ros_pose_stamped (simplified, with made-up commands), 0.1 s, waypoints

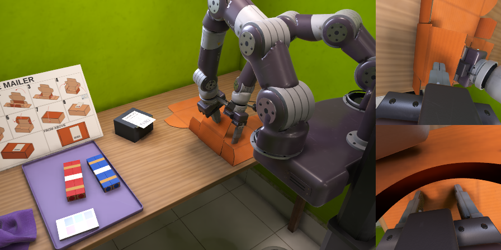R 440 1 17, 0 21 -98, 100 1 0, 64. L 436 79 132, 16 -40 -90, 3 -91 41, 0. Base. Camera -356 730 790, 69 -46 -56, -54 -84 2
right_pose: {position: {x: 0.4404, y: 0.0014, z: 0.0173}, orientation: {x: -0.699, y: -0.707, z: -0.075, w: 0.077}}
right_gripper: {position: 0.0638}
left_pose: {position: {x: 0.4364, y: 0.0791, z: 0.1316}, orientation: {x: 0.975, y: 0.033, z: 0.074, w: 0.206}}
left_gripper: {position: 0.0000}
base: {forward: 0.0000, left: 0.0000, turn_left: 0.000}

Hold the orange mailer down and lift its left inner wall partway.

right_pose: {position: {x: 0.4395, y: 0.0020, z: 0.0099}, orientation: {x: -0.702, y: -0.703, z: -0.075, w: 0.080}}
left_pose: {position: {x: 0.3959, y: 0.0968, z: 0.1562}, orientation: {x: 0.992, y: 0.025, z: 0.012, w: 0.122}}
left_gripper: {position: 0.0270}
base: {forward: 0.0001, left: -0.0001, turn_left: -0.001}
